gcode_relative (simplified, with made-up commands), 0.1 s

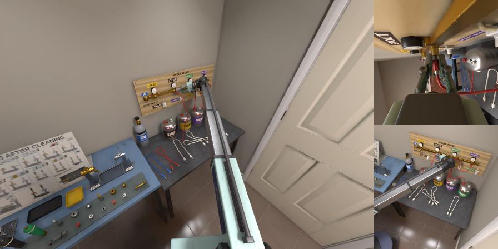R 1072 174 426, -2 95 -32, 11 -31 -94, 15. Head -4 38. Camera 40 164 865, 78 -5 -62, -6 -100 0

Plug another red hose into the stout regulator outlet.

G91 G1 X1.3 Y0.7 Z-0.3 A0.0 B0.0 C0.0 S0.2
